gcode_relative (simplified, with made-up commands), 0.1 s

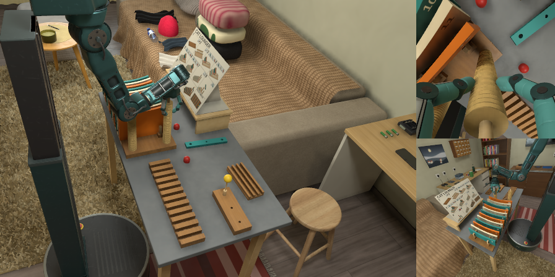R 395 210 986, 0 0 -100, 34 -94 0, 32, tips 0 -24 151, 21 12 151, -21 12 151. Base. Camera 27 -1074 2014, 31 68 -66, 94 -32 11

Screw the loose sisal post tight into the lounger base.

G91 G1 X0.0 Y0.0 Z0.0 A-0.1 B0.2 C-11.5 S17.2
M100 (thumb) 0.0 -5.0 3.0
M100 (index) 6.0 3.0 4.0
M100 (middle) -5.0 3.0 5.0
